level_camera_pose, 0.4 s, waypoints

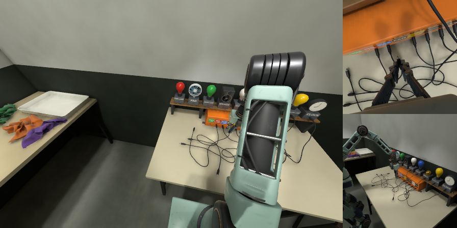R 401 622 498, 3 99 16, 97 1 -22, 10. Base. Camera 1512, 0 68 73, 100 0 0
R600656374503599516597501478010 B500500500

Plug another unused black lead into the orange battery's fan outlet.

R605663382504599516598500480000
